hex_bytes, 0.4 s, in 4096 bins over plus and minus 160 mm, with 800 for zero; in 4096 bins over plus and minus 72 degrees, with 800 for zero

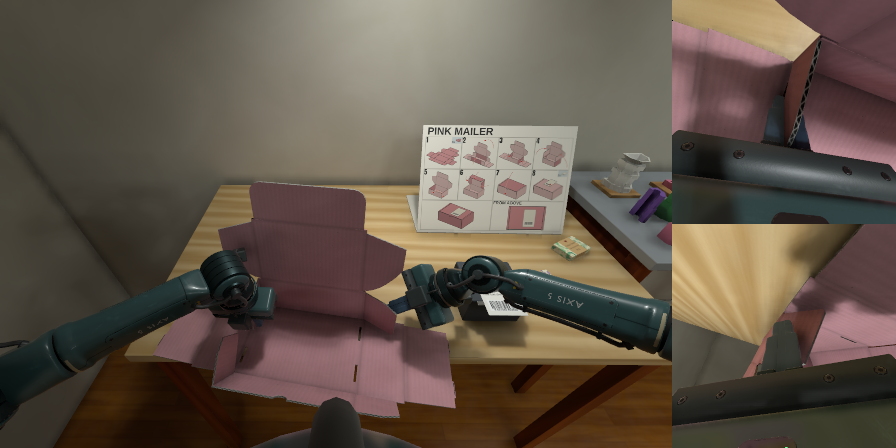R 105 527 349, -69 71 14, 27 43 -86, 0. L -171 558 346, 1 97 22, 100 0 -5, 2. Base. Head 0 40. Camera 575, 0 64 77, 100 0 0

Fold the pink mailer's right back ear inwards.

7268368787FA86D637FFE800800800800800800FFF800800800800800
